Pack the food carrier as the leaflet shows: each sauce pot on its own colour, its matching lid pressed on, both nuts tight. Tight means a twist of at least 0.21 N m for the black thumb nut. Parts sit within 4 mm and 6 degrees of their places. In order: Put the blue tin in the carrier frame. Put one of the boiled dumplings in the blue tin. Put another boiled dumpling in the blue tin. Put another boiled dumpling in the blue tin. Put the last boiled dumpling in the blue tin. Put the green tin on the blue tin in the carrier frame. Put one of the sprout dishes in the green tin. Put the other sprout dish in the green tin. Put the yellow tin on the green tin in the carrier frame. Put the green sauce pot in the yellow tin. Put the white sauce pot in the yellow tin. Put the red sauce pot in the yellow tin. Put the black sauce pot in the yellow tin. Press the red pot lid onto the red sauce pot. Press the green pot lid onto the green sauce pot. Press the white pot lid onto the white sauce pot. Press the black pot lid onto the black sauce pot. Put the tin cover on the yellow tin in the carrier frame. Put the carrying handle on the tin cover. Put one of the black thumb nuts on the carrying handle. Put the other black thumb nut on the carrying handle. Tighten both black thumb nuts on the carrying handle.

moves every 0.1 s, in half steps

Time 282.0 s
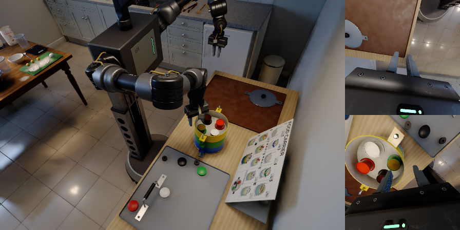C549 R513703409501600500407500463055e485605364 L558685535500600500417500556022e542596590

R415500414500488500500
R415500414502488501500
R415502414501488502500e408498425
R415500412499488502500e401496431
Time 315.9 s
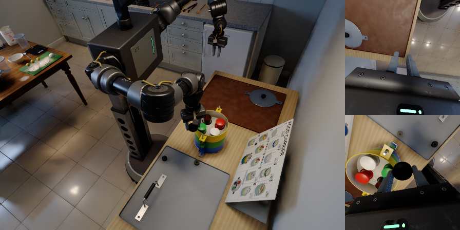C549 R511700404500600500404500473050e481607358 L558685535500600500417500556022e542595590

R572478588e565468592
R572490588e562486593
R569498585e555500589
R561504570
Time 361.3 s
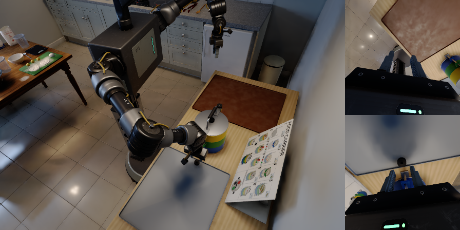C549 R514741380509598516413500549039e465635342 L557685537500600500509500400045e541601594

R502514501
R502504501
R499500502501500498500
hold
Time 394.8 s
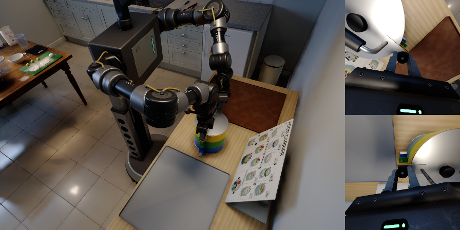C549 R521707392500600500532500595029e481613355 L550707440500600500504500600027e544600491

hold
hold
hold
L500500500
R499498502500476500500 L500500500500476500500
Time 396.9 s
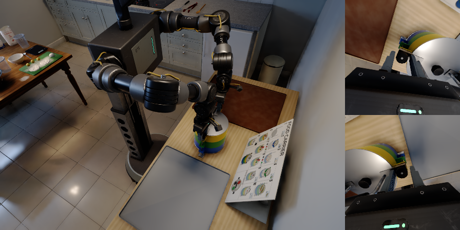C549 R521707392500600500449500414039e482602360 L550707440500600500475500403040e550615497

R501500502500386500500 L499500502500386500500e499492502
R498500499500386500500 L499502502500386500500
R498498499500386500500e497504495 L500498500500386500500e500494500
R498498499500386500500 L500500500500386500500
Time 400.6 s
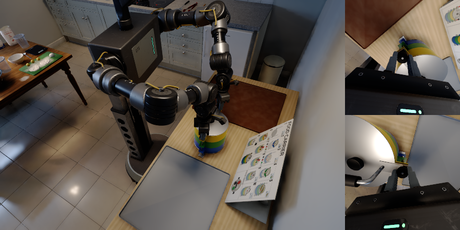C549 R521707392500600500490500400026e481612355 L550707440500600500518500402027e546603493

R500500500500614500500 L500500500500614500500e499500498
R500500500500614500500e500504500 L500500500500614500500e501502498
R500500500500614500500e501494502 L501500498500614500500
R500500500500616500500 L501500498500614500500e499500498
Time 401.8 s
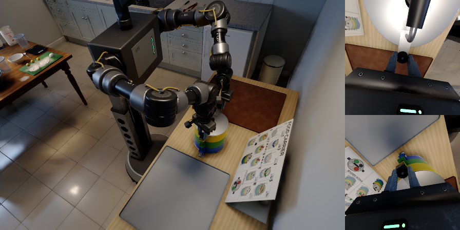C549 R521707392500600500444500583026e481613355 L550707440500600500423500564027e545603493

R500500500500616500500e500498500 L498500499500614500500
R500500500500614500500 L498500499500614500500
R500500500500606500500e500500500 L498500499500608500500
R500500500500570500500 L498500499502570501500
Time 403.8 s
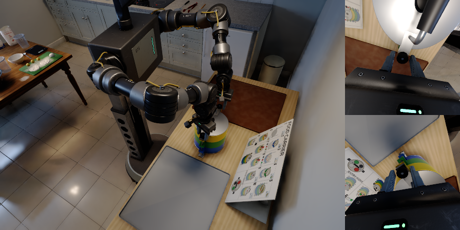C549 R521707392500600500431500573039e481609356 L550707440500600500406500534040e548608495

R500500500500402500500 L500500500501386498500
R500500500500402500500e503478509 L500500500502386501500
R500498500500402500500 L500500500500386500500
R500498500500402500500 L500500500500384500500e505520504
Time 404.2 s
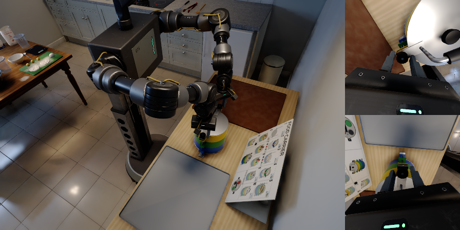C549 R521707392500600500401500514039e482606358 L550707440499600500409499458040e550614496

R500500500500402500500 L499500502501384498500e502510501
R500500500500402500500 L500498500501386498500e499498498
R500500500500402500500 L498500499500386500500e500500500
R500498500500402500500e499496502 L498500499500386500500e500500500
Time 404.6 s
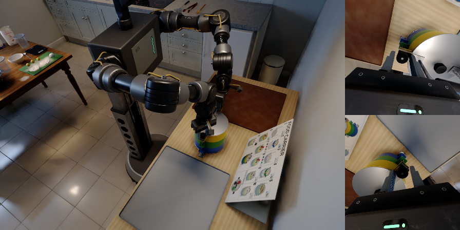C549 R521707392500600500410500456039e483603360 L550707440500600500457500410040e550615497

R500498500500404500500 L499500502500386500500e500502500
R500500500500402500500e499502498 L502500501500386500500e500498500
R500500500500402500500 L500500500500386500500e500500500
R499502502500402500500e498508493 L500500500500386500500e500500500
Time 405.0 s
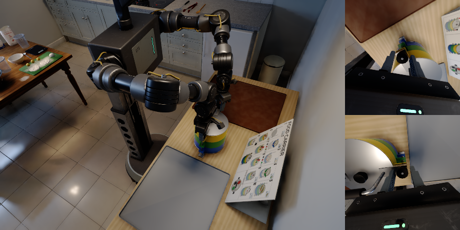C549 R521707392500600500465500406039e483602360 L550707440500600500543500410040e550615497

R499500502500404500500 L500498500500386500500e500502500
R498500499502402501500 L500498500500386500500e499498498
R500498500500402500500e497502497 L500500500500386500500e502502499
R500498500500402500500 L499500502500386500500e499498498
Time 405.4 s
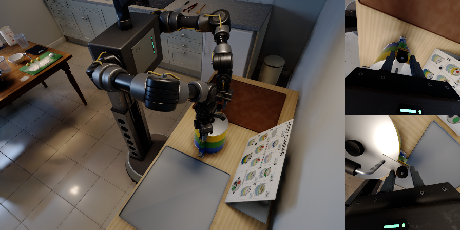C549 R521707392500600500530500405039e482602360 L550707440500600500594500466040e550615497

R500502500500402500500 L499500502500384500500e500502500
R500500500500402500500e499494502 L500498500500386500500e500496500
R499500502500404500500e496506493 L500500500500386500500
R500498500500410500500 L500500500500394500500
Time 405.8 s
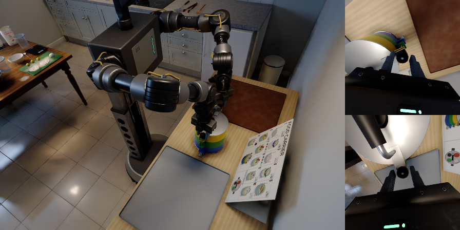C549 R521707392500600500583500445039e482603360 L550707440500600500590500543040e550615497

R501500498500440500500 L498500499500430500500e503512503
R500500500500474500500 L500500500500470500500
R499500502
hold
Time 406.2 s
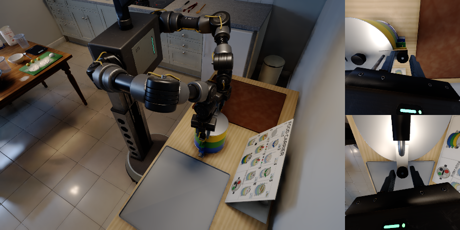C549 R521707392500600500595500469039e482603360 L550707440500600500573500569040e551617497

hold
R500500500500500500460 L500500500500500500460
hold
hold
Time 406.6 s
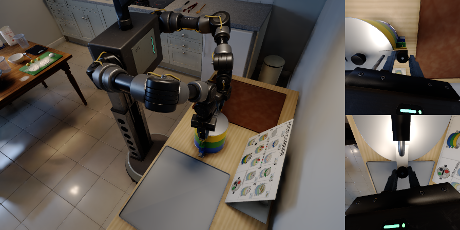C549 R521707392500600500595500469027e482603360 L550707440500600500573500569029e551617497

hold
hold
hold
R500500500500522500500 L498500499500524500500
R500500500500558500500 L498500499500566500500
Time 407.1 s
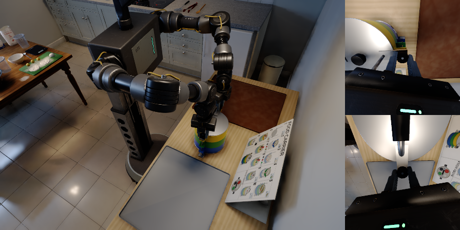C549 R521707392500600500594500465026e482603360 L550707440500600500576500566027e551617497

R500500500500588500500 L498500499500600500500e495476496
R500500500500598500500 L498500501500610500500
R500500500500600500500 L499500502500612500500
R500500500500600500500 L499500502499612502500e492472493
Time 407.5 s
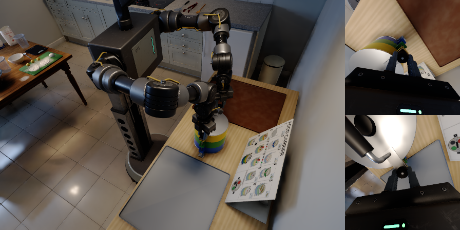C549 R521707392500600500555500416026e482606358 L550707440500600500600500500027e550612496

R500500500500602500500 L499500502500614500500
R500500500500600500500 L499500502500612500500
R500500500500600500500e498512493 L500500500500614500500e485470487
R500500500500600500500 L500500500500614500500
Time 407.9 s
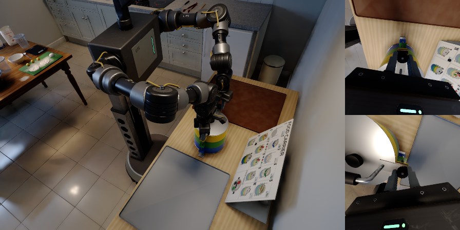C549 R521707392500600500497500400026e481610356 L550707440500600500578500437027e547606494

R500500500500602500500 L500500500500614500500
R500500500500602500500 L502500501500612500500e493488494
R500500500500600500500 L502500501500612500500e497496497
R500500500500600500500 L502500501500612500500e499500498
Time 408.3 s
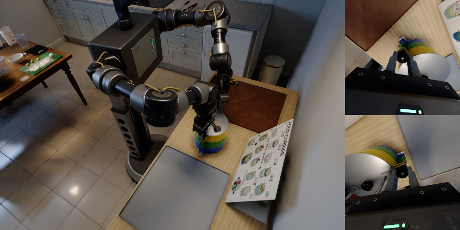C549 R521707392500600500428500431026e481613355 L550707440500600500502500400027e546603493

R500500500500600500500 L502500501500614500500e500502500
R500500500500600500500e501494502 L502500501500612500500
R500500500500600500500 L500500500500612500500e501504498
R500500500500600500500e501496502 L501500498500612500500e501506498
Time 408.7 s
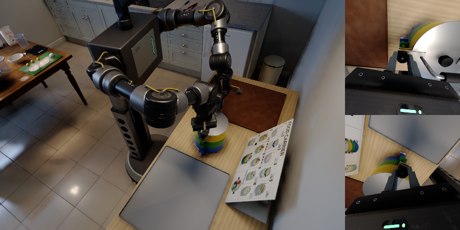C549 R521707392500600500400500492026e481613355 L550707441500600500431500427027e545602492

R500500500500600500500 L501500498500614500500e502506501
R499500502500600500500e503494503 L501500498500612500500e499502498
R499500502500602500500 L501500498500614500500
R499500502500602500500e501500502 L501500498500614500500e499500498
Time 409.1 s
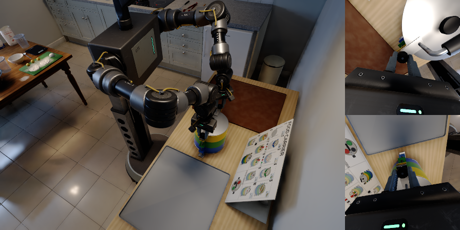C549 R521707392500600500418500558026e480613355 L550707441500600500400500496027e545603492

R499502502500600500500 L501500498500614500500e501504498
R499502502500602500500e503494503 L501500498500614500500e500504500
R499502502500582500500 L499500498500592500500
R499502502500546500500 L498500499500552500500
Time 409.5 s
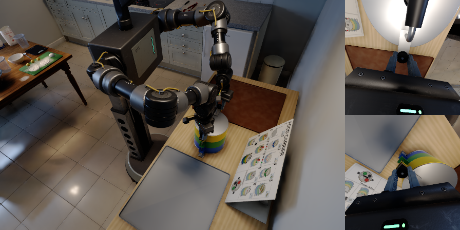C549 R521707392500600500469500595026e481613355 L550707441500600500422500563027e545603492

hold
hold
hold
R498502501500502500518 L498500499500504500518
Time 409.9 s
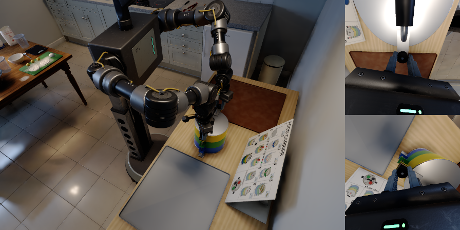C549 R521707392500600500475500597026e481613355 L550707441500600500427500568027e545602492

hold
hold
hold
R500492500 L500494500
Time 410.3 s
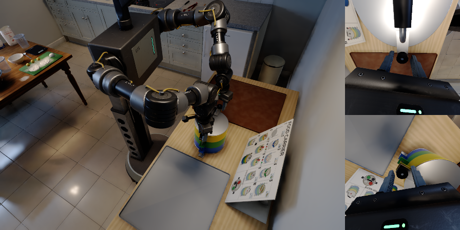C549 R521708392500600500476500597044e481614355 L550707440500600500428500569045e545602492

R500482500 L501482502
R492462493e487468494 L502462513
R478444483e474450488 L503444532500498500500
R456436466e450434473 L503442561500496500500
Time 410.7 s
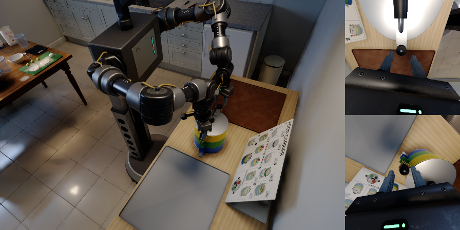C549 R519699390500600500476500597044e478608354 L551699444500600500427500569045e545597495

R432448449e428446456 L504456593500494500500
R415462435e409464442 L506472614500494500500
R410472430e401482440 L509482619499492502500e533484614
R411474428e396488444 L509484619501492502500e533498622
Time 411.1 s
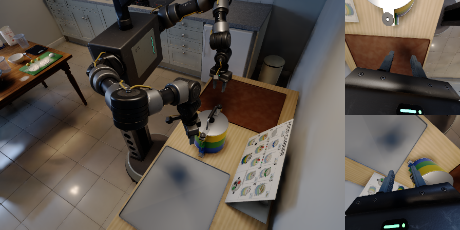C549 R502692377501600500476500597044e461600343 L552694466500600499424501565045e551589515

R409476425e390494449 L510486622502492501500
R412476430e388498455 L508484621502494501500e516500623
R412476430e386502462 L507484623500494500500e510508628
R422478439 L507484623500494500500
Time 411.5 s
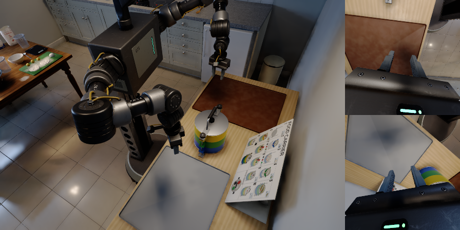C549 R485687363501600500476500597044e438599334 L553691490500600499421501562045e555590540

R438482450 L509484624502492501500
R457488469e448494493 L508486621502492501500e484516627
R477494481e471486500 L511486620502494501500e476522631
R490496491499500502500e487486502 L511486620500494500500e466520628
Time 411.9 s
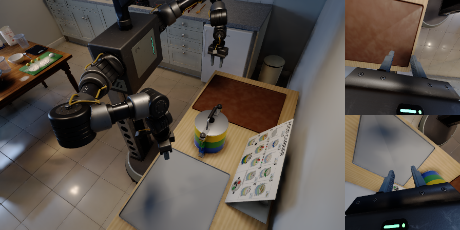C549 R477685357500600500476500597044e425599331 L555688514500600500419500558045e552592567

R497498497 L511486620502494501500e457512617
L506488606502494501500e456512600
L503490582502494501500
L503492555
